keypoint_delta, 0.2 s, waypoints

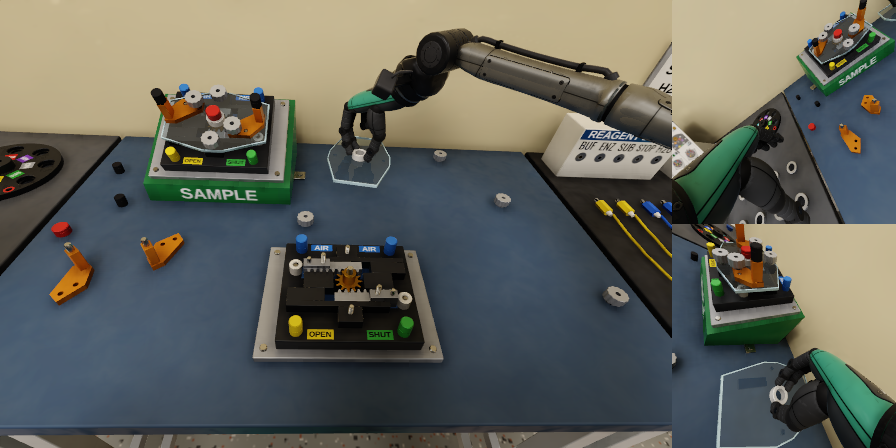R 62 316 535, -2 100 2, -72 -3 69, 21, tips 15 27 124, 24 63 126, 5 63 126, -10 42 57, -22 41 51. L -441 225 211, 0 100 0, 10 0 -100, 96, tips 15 12 123, 21 -106 124, 4 -106 125, -13 -107 122, -28 -104 102. Base. Head -16 32. Camera 378, 4 69 73, 100 -6 0

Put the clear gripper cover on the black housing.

R496475460486499509516500494t501512497i499494498m500494497r500501499l500500500 L500500500t500500500m500500500 E499500
